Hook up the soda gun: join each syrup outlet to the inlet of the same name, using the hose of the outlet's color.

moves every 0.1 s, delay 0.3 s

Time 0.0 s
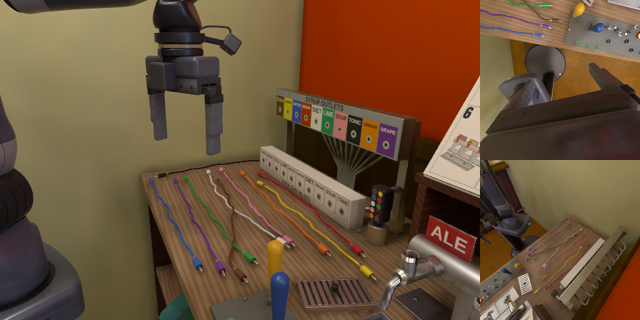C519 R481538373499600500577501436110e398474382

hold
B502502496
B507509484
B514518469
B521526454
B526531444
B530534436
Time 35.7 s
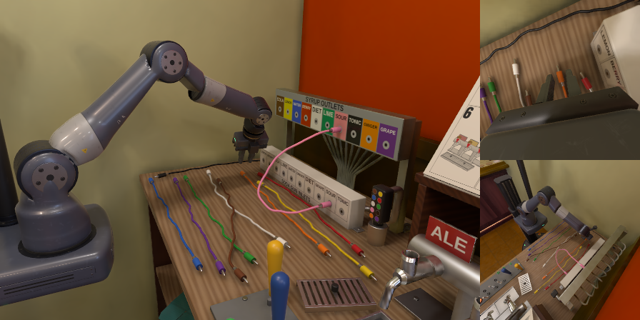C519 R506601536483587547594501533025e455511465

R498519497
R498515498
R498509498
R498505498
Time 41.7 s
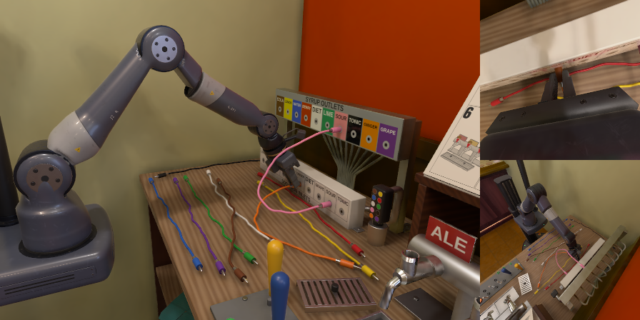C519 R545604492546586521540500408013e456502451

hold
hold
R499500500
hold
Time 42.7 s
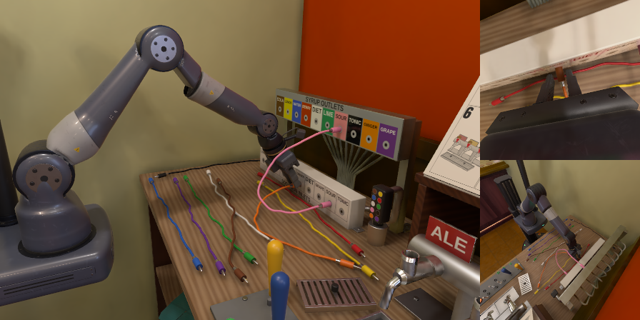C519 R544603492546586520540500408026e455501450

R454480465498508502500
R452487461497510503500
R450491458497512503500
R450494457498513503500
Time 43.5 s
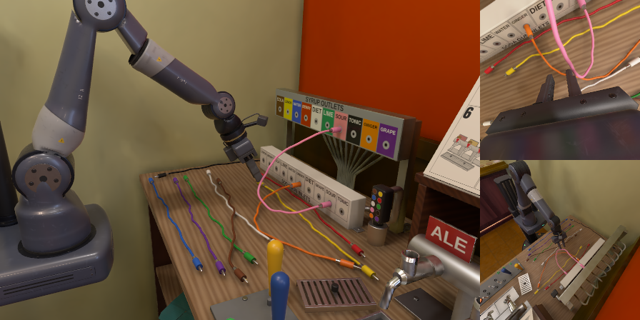C519 R509589465545589507520498402026e424479435

R488501436498512500500
R498502435498512500500
R508503434498513499500
R515504437497512498500
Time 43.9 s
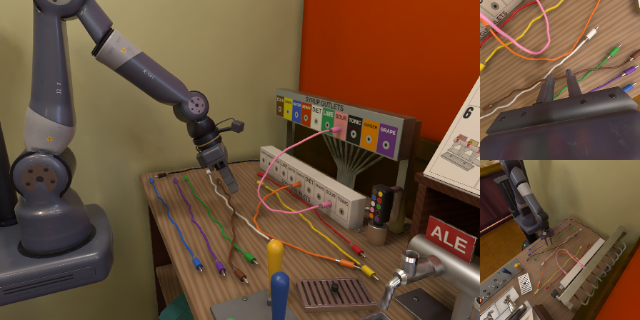C519 R497589441544590496502495400026e413476427

R523505438497512498500
R529506441497513497500
R540508450496513496500
R549509464496512495500
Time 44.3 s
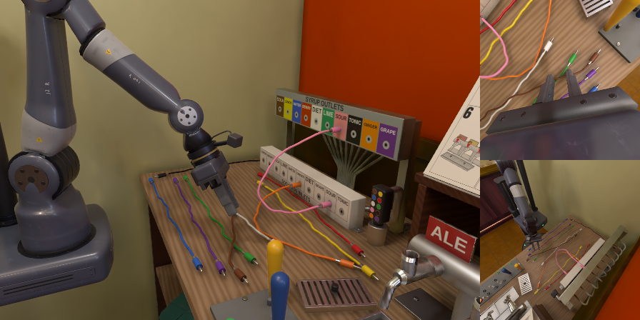C519 R500590413544589486484492402026e419477422

R557510482496512495500
R561510499495512495500
R562510513495511495500
R559509520495510494500
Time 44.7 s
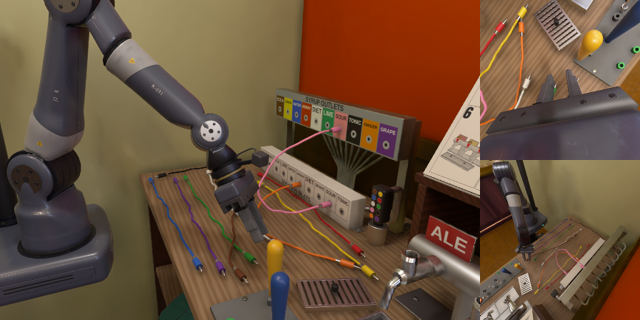C519 R518594395545585474466490407026e437484418

R552508521496508495500
R543506519498505497500
R532505514499503498500
R520503509
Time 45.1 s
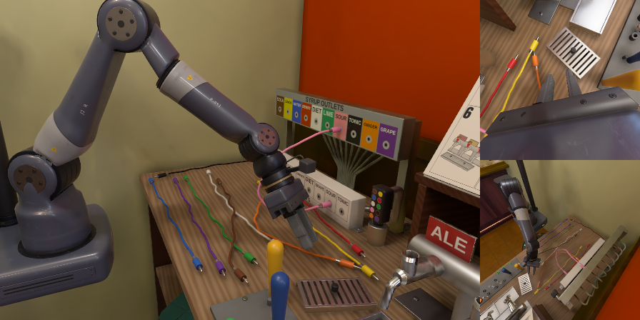C519 R544598400545580461451486414026e456496424

R509501504
hold
R500499500
hold
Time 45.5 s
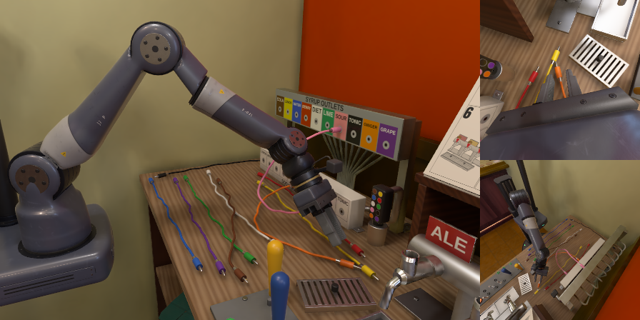C519 R556600406545579458447486416026e463503427

R500500500500499500494
R501503498502499499500
R503506496504499498500
R504513494507499496500
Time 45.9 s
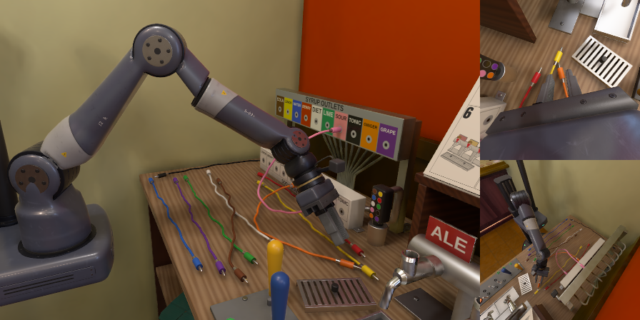C519 R557600406546579458447486416026e463503427

R504518494509498494500
R502518496506498496500
R501515498502499498500
R500511500
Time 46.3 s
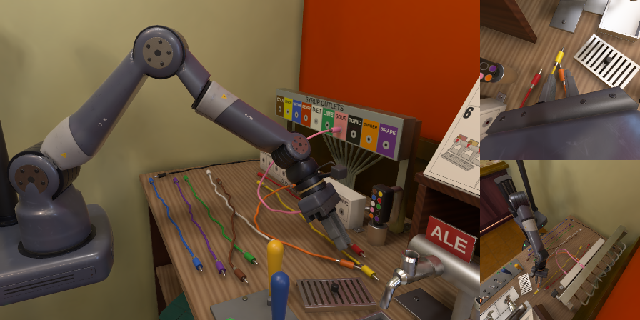C519 R558605404550579465449495414020e464505423

R499507500
hold
hold
hold
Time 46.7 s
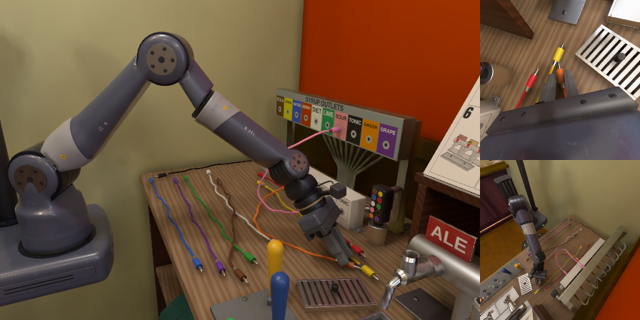C519 R559611403552579469450499414020e466507422

R499499499500500500480
hold
hold
hold
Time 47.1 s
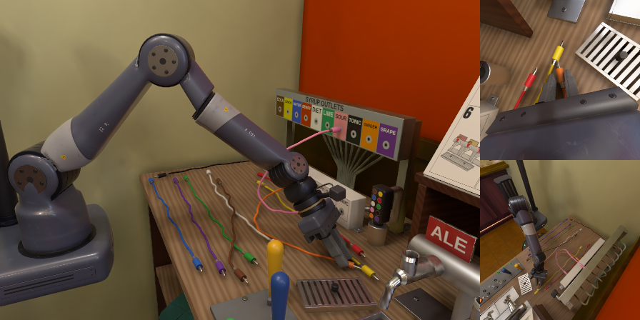C519 R559612403552579469450499414016e467507422

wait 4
R499499501
hold
hold
hold
R496489499
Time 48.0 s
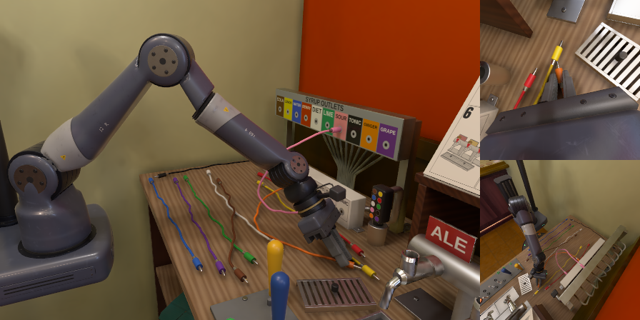C519 R559612404552579469450499414013e467507422

R490479496501499500500
R473476488501496501500
R456479481502493503500
R446484478502490505500
R444486478502487505500
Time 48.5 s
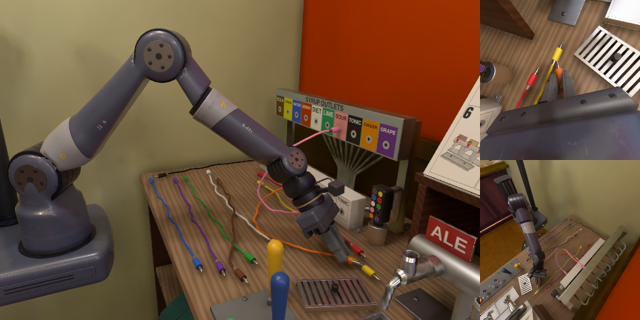C519 R556606402553579470451500413013e461501421

R450477486502486505500
R459465496502487505500
R475453511501486505500
R494446523501485504500
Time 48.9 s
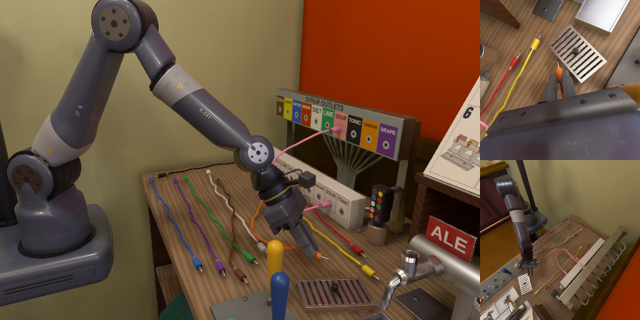C519 R533599393552583481466500406013e443487414

R508444532501485502500
R515447537500485501500
R519452541500485500500
R523456543500486499500
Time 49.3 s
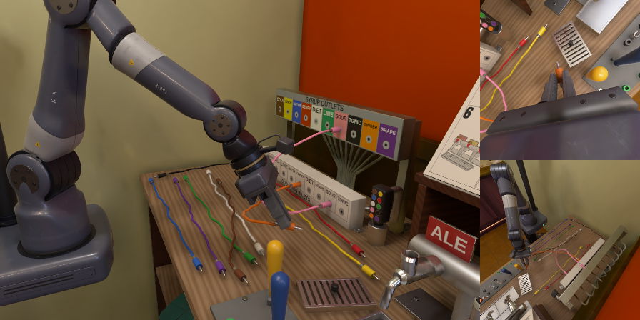C519 R525578399550586493486500401013e427479417

R526460545501486498500
R529465547501485497500
R533473547501485495500
R539480547502485494500
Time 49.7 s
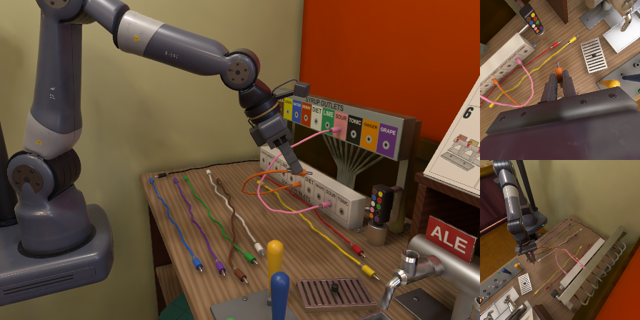C519 R535558417551586503507499400013e426479421

R544496542502486494500
R548511534502487494500
R546519526502491495500
R540520518502495497500
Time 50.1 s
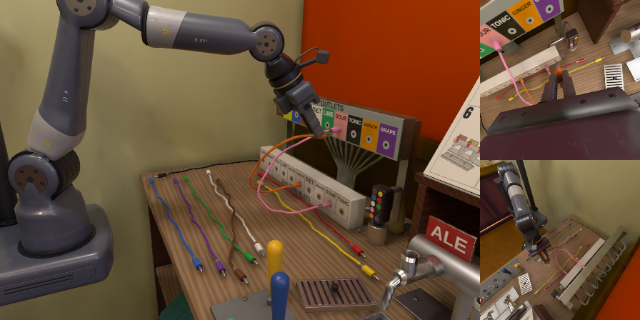C519 R550548438554583517530500404013e438484425

R529513512
R520507507
R509501503
hold
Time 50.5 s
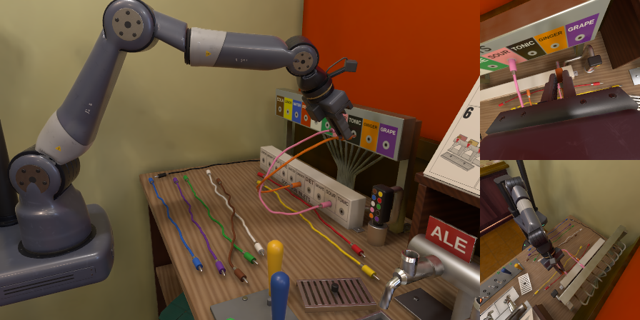C519 R569555448555579525541500409013e455495427

R500499499
hold
hold
R501499500
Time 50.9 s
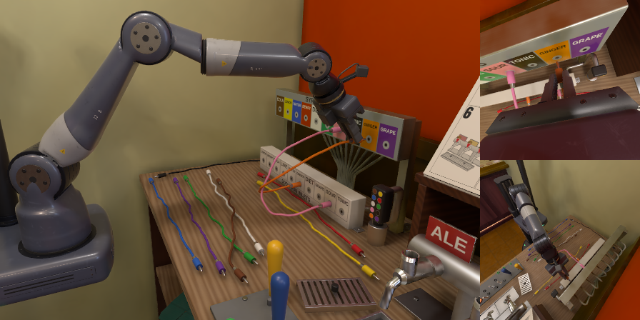C519 R573556450556579525541500409013e457497428

R503499500499500500500
R504499501
R505499502
R506499502
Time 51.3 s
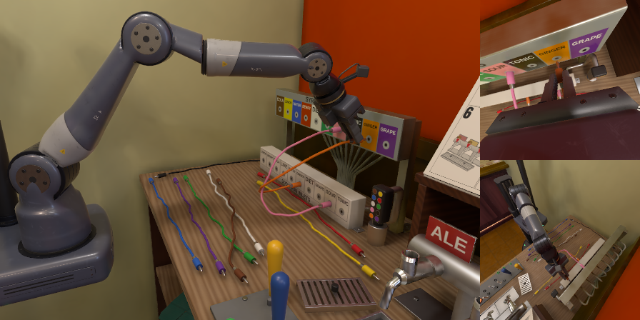C519 R574556450556579525540500409013e458498428

R507499503500500499500
R508499503
R510499504501500498500
R511499505
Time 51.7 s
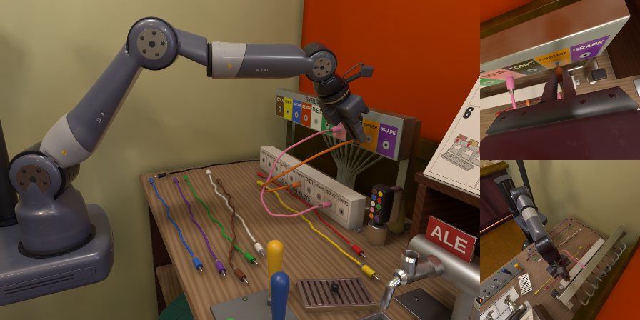C519 R576556451555580524541500409013e460501429

R514499506
R515499507
R513499506
R513499506
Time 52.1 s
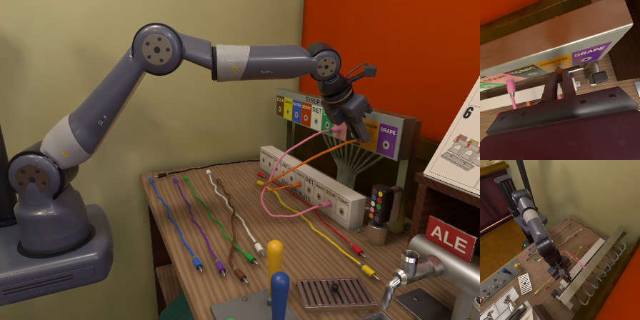C519 R578556452555580524541500409013e463504429

hold
hold
R505499502
R498499499
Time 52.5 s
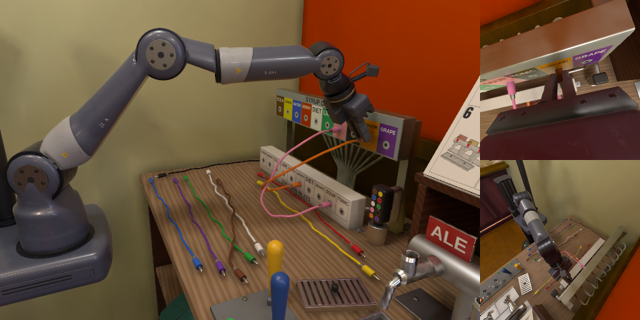C519 R579556452554581524541500409013e464505430

R496499498
R496499499500500499500
R497498499500500500500
hold
R497499499500500500512
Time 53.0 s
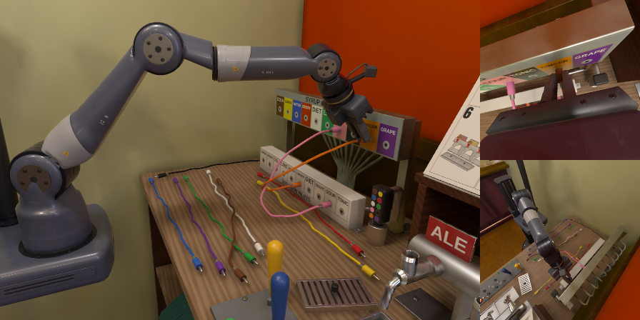C519 R579556452557579525541499409013e462502429

R498498499
R499498500
hold
hold
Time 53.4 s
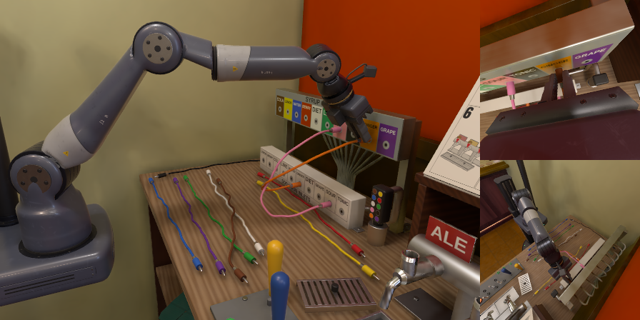C519 R579557452557579524540499409020e461502429

hold
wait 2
R493490498
R486482498
R471477503
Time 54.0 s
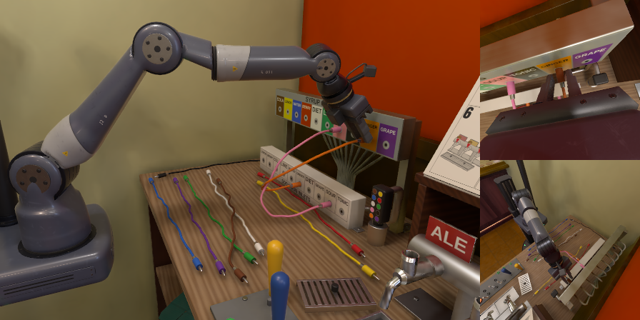C519 R579556452557579524540499409025e462502429

R457481511
R448487518
R445495522
R446501525500498501500
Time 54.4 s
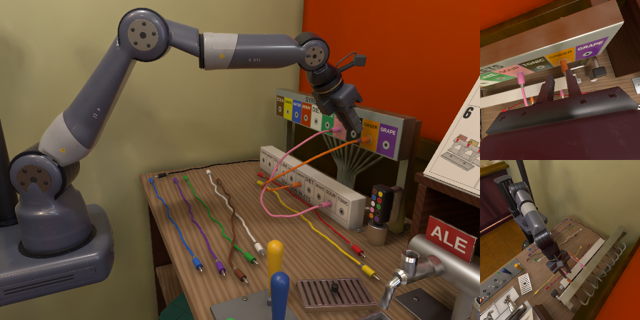C519 R567548454557578524540499409025e450492429

R446503526500495501500
R445505527500487502500
R444506528499478502500
R446510528498473502500
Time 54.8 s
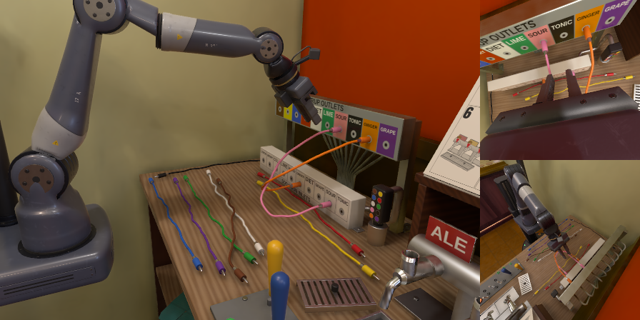C519 R543548464556579526543499410025e431481431

R445515530498471503500
R448522530498470503500
R454529530498471502500
R460536529498471502500
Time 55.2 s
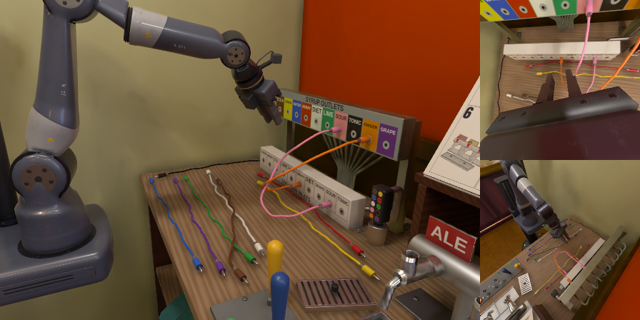C519 R519553477541581542573499432025e419477429

R467542527498472501500
R475548527498472501500
R483551527498472501500
R498548528498472501500
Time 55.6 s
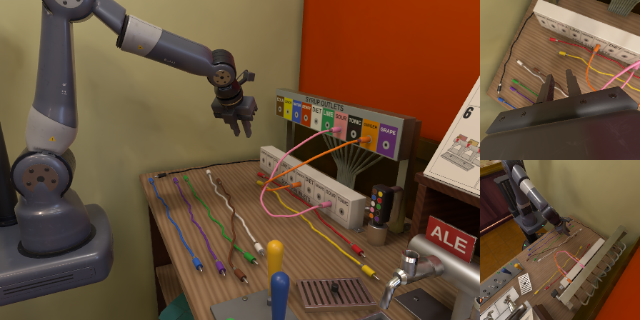C519 R501568490518583552595499468025e421478432

R512545529498473500500
R526537528498474500500
R535529526498474499500
R536520521499480499500
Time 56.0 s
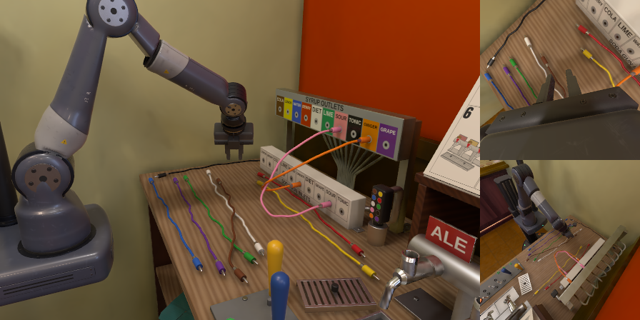C519 R499589502495585552599500510025e441489443

R533513516499487499500
R526507511500493499500
R517503507
R508501503
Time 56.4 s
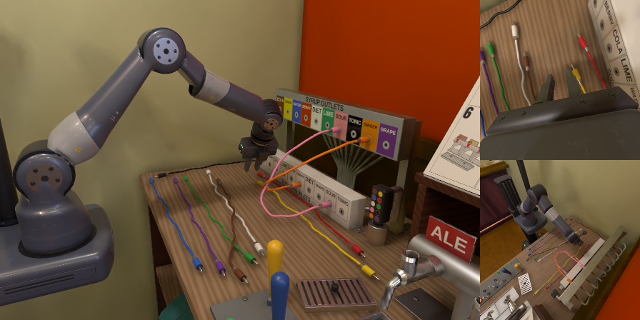C519 R515599512480587546592500540025e460508453

hold
hold
hold
R500502498500498500494
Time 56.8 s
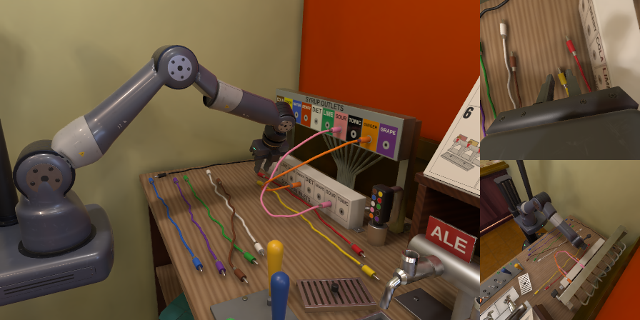C519 R519601515479586546591500542025e463513455

R500507498500496500500
R500514496500493500500
R500518495500491500500
R500517495500494500500
R500514496
